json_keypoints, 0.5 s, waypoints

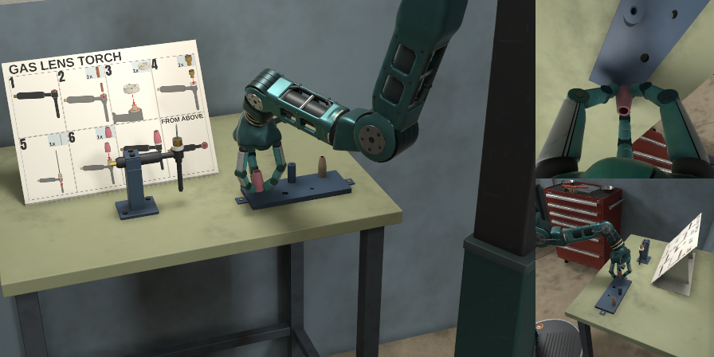R 494 0 906, 0 0 -100, -89 47 0, 20, tips 0 -18 152, 15 8 152, -17 10 152. Base. Camera -671 1143 1771, 62 -63 -46, -72 -70 -2
{"arm": {"points": [494.1, -0.1, 1026.5, 511.7, -9.1, 906.4, 476.3, 9.5, 906.5], "thumb": [0.0, -18.3, 152.1], "index": [14.7, 8.5, 152.0], "middle": [-17.0, 9.8, 152.0]}, "base": [0.0, 0.0, 0.000]}

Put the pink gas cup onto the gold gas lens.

{"arm": {"points": [585.2, 80.9, 1179.1, 597.7, 80.3, 1059.1, 572.7, 82.5, 1059.1], "thumb": [0.0, -8.1, 147.7], "index": [1.6, 1.0, 144.9], "middle": [-3.8, 2.2, 145.6]}}
